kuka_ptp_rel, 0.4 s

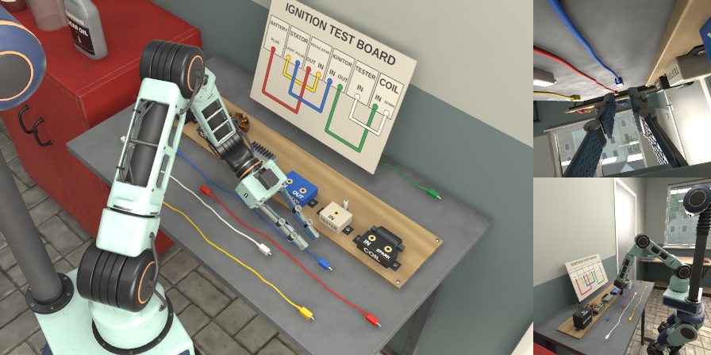R joints -40 48 -4 111 -56 72 -22, 444 21 49, 19 -88 -44, 98 21 0, 24. Torso joints 343. Base. Camera -77 -603 1123, 38 56 -74, 83 -55 0

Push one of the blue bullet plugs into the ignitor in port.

PTP_REL {A1 2.23, A2 1.31, A3 -2.44, A4 3.12, A5 -4.56, A6 -5.10, A7 2.47}
